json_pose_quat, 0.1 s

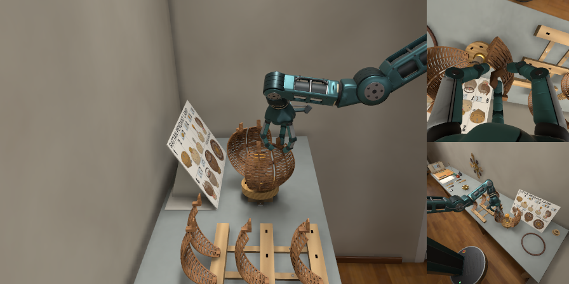R 554 244 243, 3 0 -100, -34 94 -1, 37, tips 0 -27 152, 24 14 152, -22 13 152. Base. Camera -116 1244 855, 62 -65 -44, -74 -67 -7
{"arm": {"position": [0.554, 0.244, 0.243], "rotation": [0.015, -0.174, 0.985, -0.003], "gripper": 0.037, "thumb": [0.000, -0.027, 0.152], "index": [0.024, 0.014, 0.152], "middle": [-0.022, 0.013, 0.152]}, "base": [0.000, 0.000, 0.000]}

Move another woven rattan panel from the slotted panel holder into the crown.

{"arm": {"gripper": 0.039, "thumb": [0.000, -0.028, 0.153], "index": [0.024, 0.014, 0.153], "middle": [-0.024, 0.014, 0.153]}}
